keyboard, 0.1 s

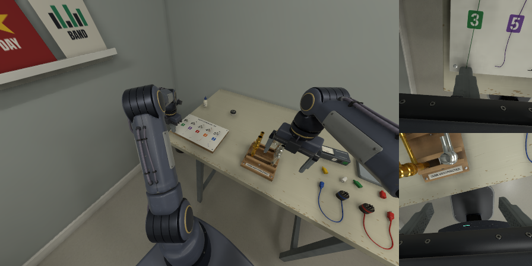R 293 400 289, 0 100 0, 73 0 -68, 110. L -155 563 611, -1 100 0, 83 1 -55, 0. Camera 1454, 0 69 72, 100 0 0

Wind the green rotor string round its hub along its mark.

L> d1 w1 z15
